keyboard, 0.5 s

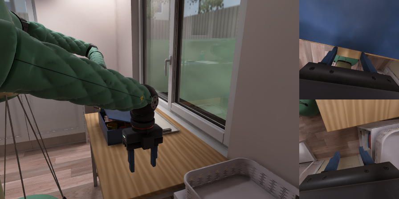R -20 359 516, 0 100 0, 91 1 40, 60. L -285 366 1080, -4 100 -2, 38 0 -92, 70. Base. Camera 531, 0 28 96, 100 0 0

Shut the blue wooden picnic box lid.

L> a11 f61 s4 i1 l2 z16
